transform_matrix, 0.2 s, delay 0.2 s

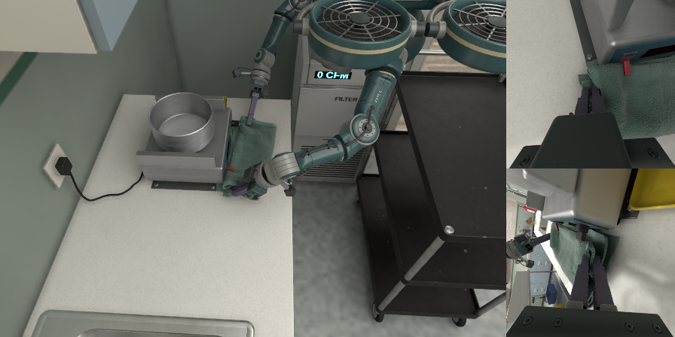R 400 207 942, 18 85 -50, 14 -53 -84, 6. L 418 479 932, 56 -21 -80, -17 -98 14, 4. Camera 338 1072 1796, 4 -62 -79, -100 -5 0
right matrix: 0.973 0.139 0.183 0.400 -0.084 -0.526 0.847 0.207 0.214 -0.839 -0.500 0.942; gripper: 0.006
left matrix: 0.813 -0.171 0.557 0.418 -0.061 -0.976 -0.211 0.479 0.579 0.137 -0.804 0.932; gripper: 0.004

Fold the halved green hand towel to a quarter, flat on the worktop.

right matrix: 0.974 0.137 0.183 0.400 -0.085 -0.526 0.846 0.207 0.212 -0.839 -0.501 0.942; gripper: 0.007
left matrix: 0.818 -0.170 0.550 0.415 -0.062 -0.976 -0.209 0.479 0.572 0.136 -0.809 0.931; gripper: 0.020
